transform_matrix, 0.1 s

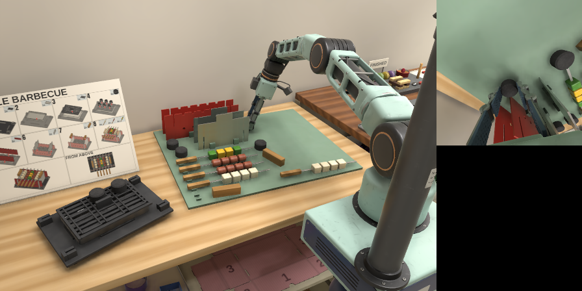R 745 -85 887, 14 27 -95, -89 46 0, 40. Base. Camera -366 589 1575, 76 -37 -53, -43 -90 1
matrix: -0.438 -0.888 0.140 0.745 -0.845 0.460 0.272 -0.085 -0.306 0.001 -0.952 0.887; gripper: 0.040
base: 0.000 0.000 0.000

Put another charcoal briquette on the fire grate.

matrix: -0.439 -0.888 0.139 0.745 -0.845 0.460 0.272 -0.085 -0.305 0.002 -0.952 0.914; gripper: 0.032
